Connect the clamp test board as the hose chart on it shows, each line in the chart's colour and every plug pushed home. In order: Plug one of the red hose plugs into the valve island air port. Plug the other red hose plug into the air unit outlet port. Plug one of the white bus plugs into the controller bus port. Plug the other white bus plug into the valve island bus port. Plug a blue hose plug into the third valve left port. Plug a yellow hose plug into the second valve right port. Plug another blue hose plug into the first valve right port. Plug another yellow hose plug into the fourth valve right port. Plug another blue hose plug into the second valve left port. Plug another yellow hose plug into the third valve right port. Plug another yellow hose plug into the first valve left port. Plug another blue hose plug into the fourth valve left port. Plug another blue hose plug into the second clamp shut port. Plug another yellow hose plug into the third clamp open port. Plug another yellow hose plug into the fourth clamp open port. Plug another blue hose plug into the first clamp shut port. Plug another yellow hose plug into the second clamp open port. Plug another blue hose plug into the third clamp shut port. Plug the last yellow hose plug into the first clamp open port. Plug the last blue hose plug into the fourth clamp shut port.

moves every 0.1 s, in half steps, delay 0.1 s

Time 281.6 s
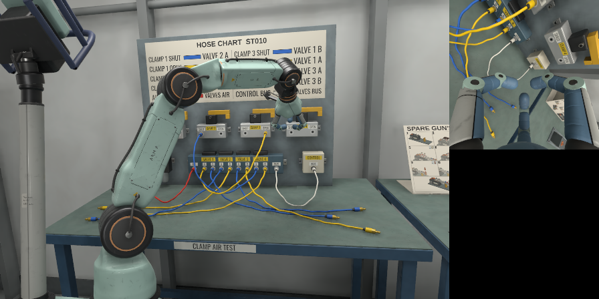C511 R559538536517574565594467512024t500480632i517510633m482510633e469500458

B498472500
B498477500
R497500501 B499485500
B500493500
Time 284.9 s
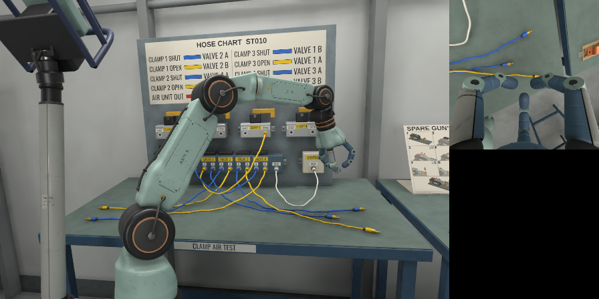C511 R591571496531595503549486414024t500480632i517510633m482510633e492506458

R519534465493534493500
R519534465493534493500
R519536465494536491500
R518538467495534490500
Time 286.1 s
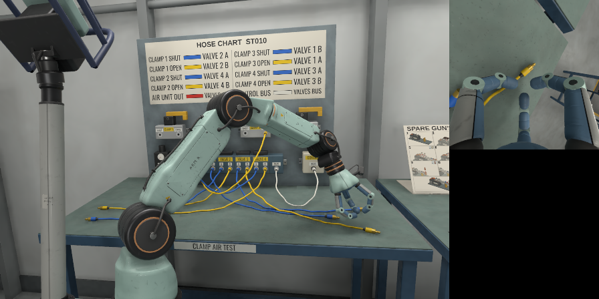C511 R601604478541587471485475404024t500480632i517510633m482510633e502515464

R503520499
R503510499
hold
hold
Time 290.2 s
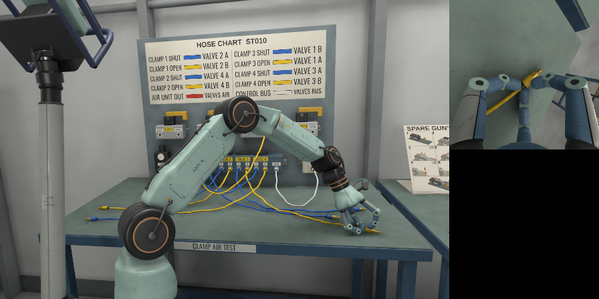C511 R604614475542586472488475404012t500486632i517510631m493504633e506520464

R496462502i498499499m504497497
R492452505i498499499m505496496
R490448505t500504498i498499499m506496496
R493466503i497498499m507495495
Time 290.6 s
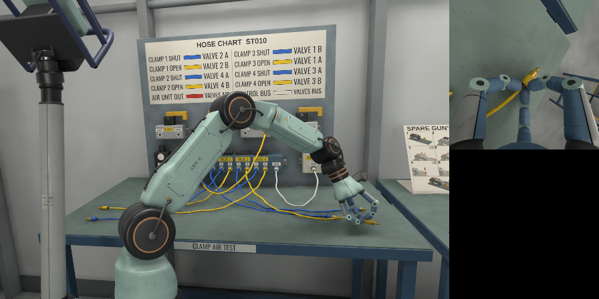C511 R603605475542587472488475404008t500487632i514508630m494505632e504517463

Rt500505497i497498499
Rt500506497i496498499m508494494
Rt500507496i496498498m509494492
R499500502t500507496i495498498m510493492
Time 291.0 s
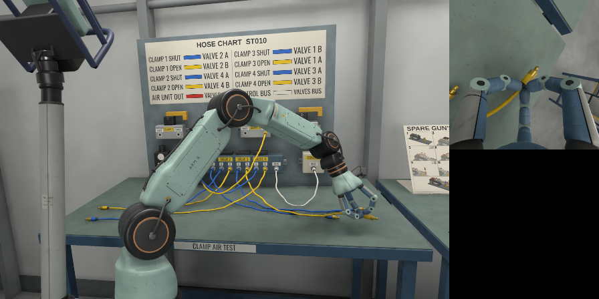C511 R602603476541587472488475404006t500487632i512506629m494505633e502515463

R500492504500496500500t500507496
R500478507501488503500t500507496m510492492
R497462512501478503500i498499500
R497448517501468503500t500507496
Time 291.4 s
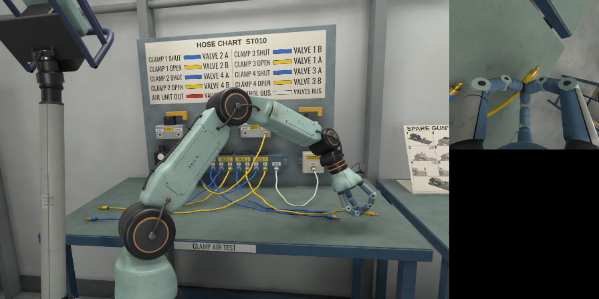C511 R602600477542587475494475403003t500489632i509505628m494505633e501514462

R496440521500464504500
R496438521500464504500t500508495i497498499m512491491
R496440521501464503500t500509494i495497497m513490489
R496438521500462500500t500510493i494497496m514489487
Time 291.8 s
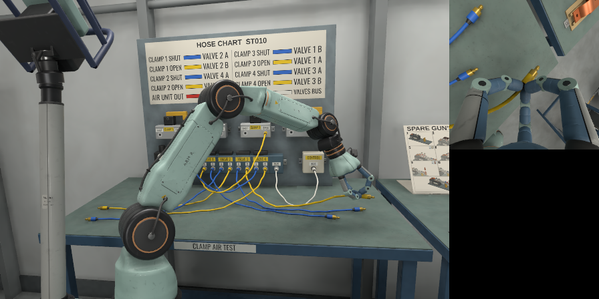C511 R601587482545588486521475405003t500489633i509505628m495505634e496509460

R496438521500462500500t500510494i495497497m513490489
R496440521498462499500t500511493i494497496m515489487
R495440523499462497500t500510493i495498497m514490488
R495444523499464497500t500509494i496499498m513490489
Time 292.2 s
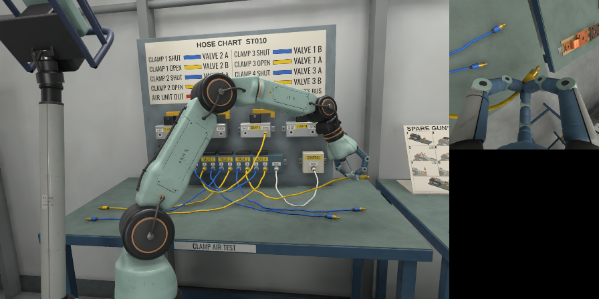C511 R601573487548588499547474416001t500490633i508503628m495506634e491505457

R494444525499464494500t500508495i497500499m512490490
R491446530499464494500
R488450535498464492500
R486454538498464492500
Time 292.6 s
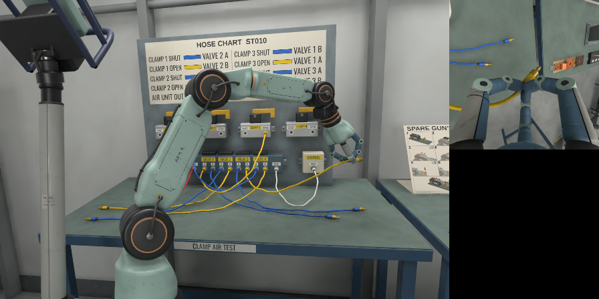C511 R599561494549586512567471432002t500490633i508503628m495506634e488502455

R484458542498464492500
R481462545497464489500
R479468548499464487500
R478472550499466487500
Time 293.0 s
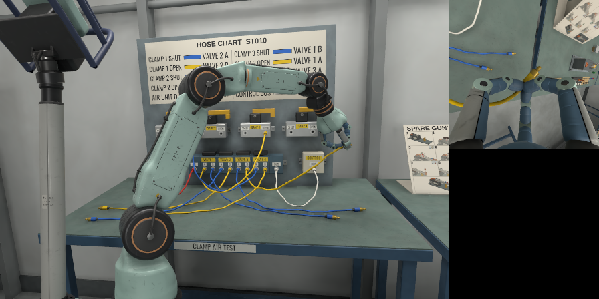C511 R595552504551583524581464453002t500490633i508503628m495506634e484500454

R477476552499466487500
R479480553500466486500
R479484556498466485500
R481488557496468483500
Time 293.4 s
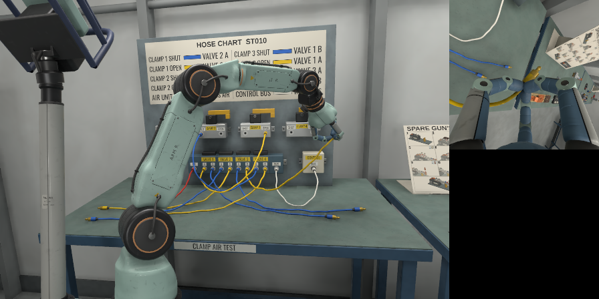C511 R591547516552578536586454476002t500490633i508503628m495506634e481499455

R484492560497468482500
R488496561500468481500
R492498561498468480500
R494502562499468478500t500509494i496499498m513489489
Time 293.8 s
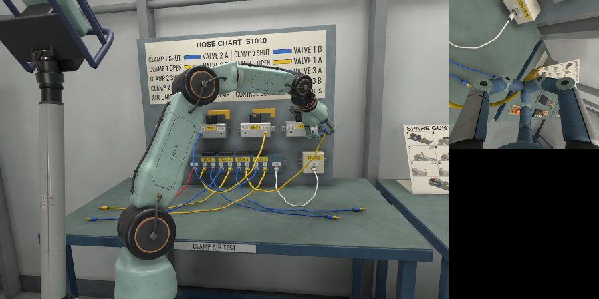C511 R588545529552571547582442498002t500490633i508503628m495506634e480499457

R498508564499472478500t500508494i496500498
R498512567498474480500t500509493i495499497m514489488
R502514577500480486500t500508494i496500498m513489489
R504516588501490491500t500509493i495499497m514489488
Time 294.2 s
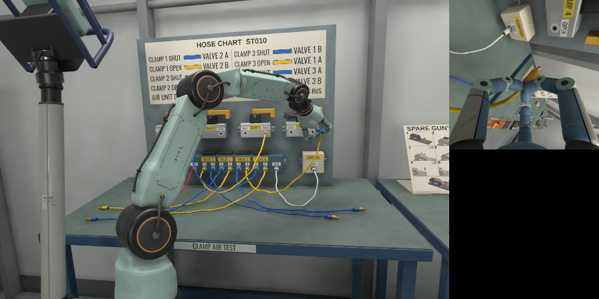C511 R588547545551565556571431515001t500490633i508503628m495506634e483502461

R504518580t500509494i496499498m513489489
R504514561t500510493i494499497m515488487
R504510543t500511492i493498496m516487486
R502508534t500510493i494499497m515488487
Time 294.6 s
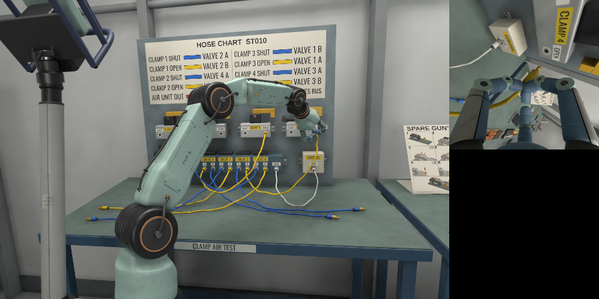C511 R589550560552564557569429517001t500490633i508502629m495506635e489510469

R502508527t500509494i496500498m513489489
R502506520t500507495i498501499m511490491
R503502511t500508494i497500498m513489489
R502500504500498500500t500506496i499501500m510491492
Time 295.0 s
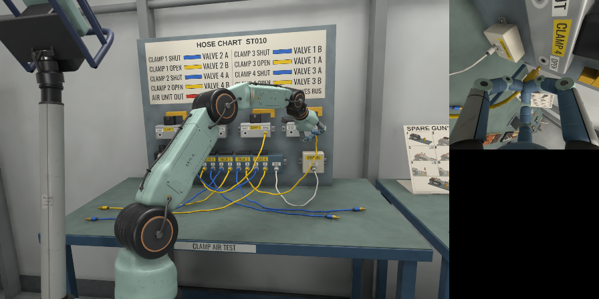C511 R590552566552563557569429516001t500490634i508503629m495506635e492514473

hold
R500500500
hold
Rt500508495i497500499m511490491
Rt500508494i496500498m512490490
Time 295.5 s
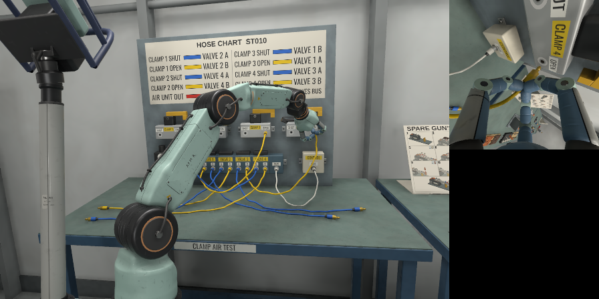C511 R590552566551563558568429517002t500490634i508503629m495506635e492515473

R500500504t500507496i498501500m510491492
R499502509497502501500
R500502512494504501500t500507495
R500500512496504500500i498501499
